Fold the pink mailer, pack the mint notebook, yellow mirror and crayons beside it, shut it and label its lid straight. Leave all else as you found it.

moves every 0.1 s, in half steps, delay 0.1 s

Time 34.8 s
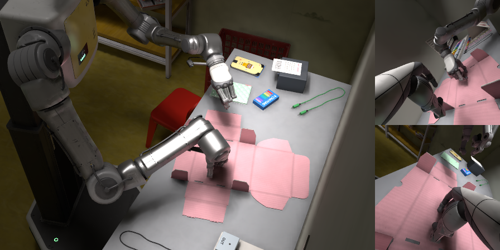C548 R534822491495599486535515592016t516528622i518573622m507547581r489544572e450780445 L544791536528585455486550586016t516472622i518426624m507453580r489456571e466782635

L490486457482514501500e515500481
L489490447476514500500e505508473
L487494439472508501500
L489500439471502499500
L488508443471500497500
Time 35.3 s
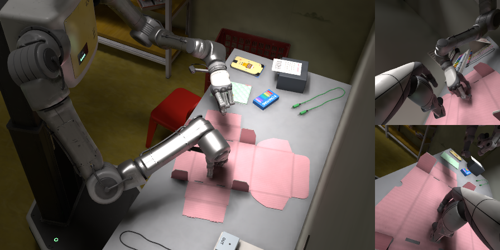C548 R534822491495599486535515592016t516528622i518573622m507547581r489544572e450780445 L540788522522574437494565575016t516472622i518426624m507453580r489456571e466785628

R496514499 L489512449475500498500
R496478499 L495494470496502503500
R498438498496500501500 L502468489521504504500
R499416496498502498500i498508501 L504460501533504504500
R498412486501504496500i502487497 L502464502536502506500
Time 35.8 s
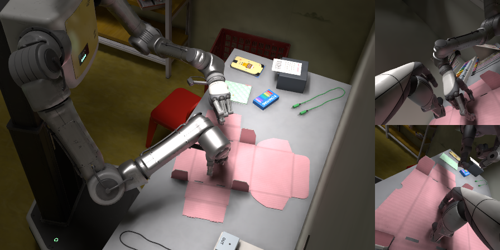C548 R534814490494599485535516592026t516528622i514592628m507547581r489544572e452778443 L540785513520573435495567574016t516472622i518426624m507453580r489456571e471784623

R495436462504508489500i503483496 L498478500536504506500
R495466438509512482500i502486497e458506471 L497492496536504506500
R496486421512516476500i501494498 L497508492536504508500
R499496417514518473500 L497514492534504508500
R499498415514520473500 L495516493534506508500
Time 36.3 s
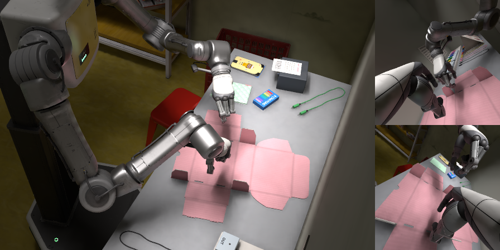C548 R534802477508599491546504589017t516527622i517574624m507547581r489544572e440779435 L540784513513591461494540591016t516472622i518426624m507453580r489456571e484777620

R497498415512520474500 L495518495536506506500
R495500418512520474500 L495518495536506506500
R494506420510518476500e436514495 L495518493534504508500
R485524426505518481500 L495518493536504508500
R476542435498516488500 L495520493536506506500
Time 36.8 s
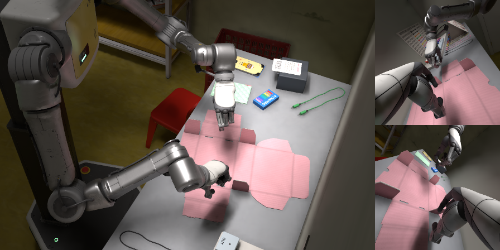C548 R534803455529596499559483579017t516528622i517574623m507547581r489544572e422782431 L538790513505599491497509600016t516472622i518426624m507453580r489456571e497769612

R468556445495514495500 L495522495534506506500
R467558453492512499500 L495530495530504507500
R475540472494510501500 L497550496521502504500
R486518488 L498572500513502502500
R493506497498502500500 L496586503
